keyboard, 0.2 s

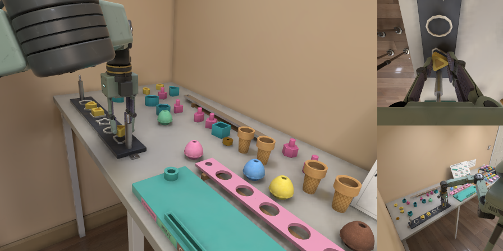R -170 311 675, 0 100 0, 81 0 58, 32. Base. Camera 370, 2 41 91, 100 -6 0

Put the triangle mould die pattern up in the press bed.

> d1 f10 e1 x31
